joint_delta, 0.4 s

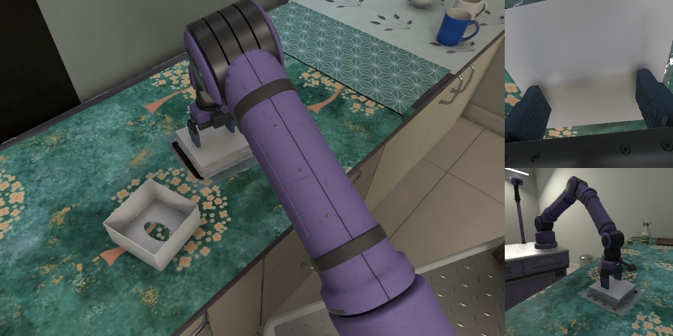R joints 77 60 -15 76 18 47 -21, 294 -813 905, 1 1 -100, -97 -24 -1, 94. Camera 437 -74 1619, -21 -62 -76, -95 33 0

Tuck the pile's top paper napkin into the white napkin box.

R500508500499501492502500
